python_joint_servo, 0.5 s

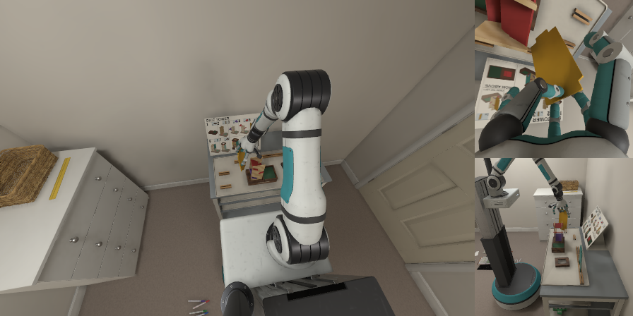R joints 2 36 112 35 27 -92, 587 52 281, 16 26 -95, 48 82 30, 32, tips 0 15 130, 76 -25 146, 14 24 150, -15 24 150, -76 -24 147. Torso joints 914. Base. Camera 15 177 1050, 57 -9 -82, -15 -99 0
arm.servo_j([0.028, 0.625, 1.962, 0.617, 0.470, -1.608])
arm.gripper.move(0.032)
arm.move_thumb(0.000, 0.015, 0.130)
arm.move_index(0.076, -0.025, 0.146)
arm.move_middle(0.014, 0.024, 0.150)
arm.move_ring(-0.015, 0.024, 0.150)
arm.move_little(-0.076, -0.024, 0.147)
torso.move(0.914)
base.move(0.000, 0.000, 0.000)

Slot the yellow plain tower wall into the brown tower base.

arm.servo_j([0.041, 0.706, 1.941, 0.505, 0.559, -2.019])
arm.gripper.move(0.017)
arm.move_thumb(0.000, 0.020, 0.126)
arm.move_middle(0.012, 0.012, 0.146)
arm.move_ring(-0.013, 0.012, 0.146)
arm.move_little(-0.076, -0.024, 0.146)
